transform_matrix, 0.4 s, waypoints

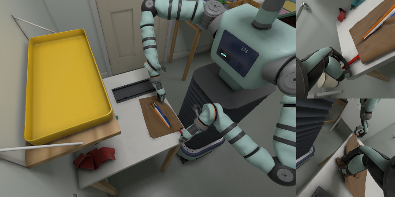R 386 -101 13, 0 0 -100, 0 100 0, 14, tips 13 26 105, 18 52 105, 3 54 105. L 379 162 -1, 0 0 -100, -98 -21 0, 0, tips 15 -30 91, 16 -44 91, 5 -38 52. Base. Camera 676 337 709, -26 -53 -80, -91 40 3
right matrix: -1.000 -0.001 0.000 0.386 -0.001 1.000 0.002 -0.101 0.000 0.002 -1.000 0.013; gripper: 0.014; thumb: 0.013 0.026 0.105; index: 0.018 0.052 0.105; middle: 0.003 0.054 0.105
left matrix: 0.214 -0.977 -0.001 0.379 -0.977 -0.214 -0.002 0.162 0.002 0.001 -1.000 -0.001; gripper: 0.000; thumb: 0.015 -0.030 0.091; index: 0.016 -0.044 0.091; middle: 0.005 -0.038 0.052
base: 0.000 0.000 0.000

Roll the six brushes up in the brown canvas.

right matrix: -1.000 -0.001 0.000 0.385 -0.001 1.000 0.002 -0.102 0.000 0.002 -1.000 0.013; gripper: 0.028; thumb: 0.012 0.020 0.104; index: 0.017 0.061 0.104; middle: 0.003 0.063 0.105
left matrix: 0.215 -0.977 -0.001 0.378 -0.977 -0.215 -0.001 0.155 0.001 0.001 -1.000 -0.001; thumb: 0.017 -0.039 0.088; index: 0.019 -0.034 0.083
